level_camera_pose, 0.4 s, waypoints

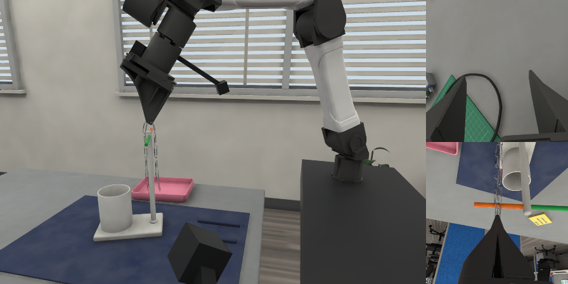R -120 86 527, -53 84 -5, 8 -1 -100, 0. L -83 221 96, -67 65 36, 73 47 50, 75. Camera 1106, 0 24 97, 100 -1 0
R470522382447584495508499400000 L479555274433565536573547550075

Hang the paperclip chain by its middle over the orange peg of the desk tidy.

R470522381446584495508499400000
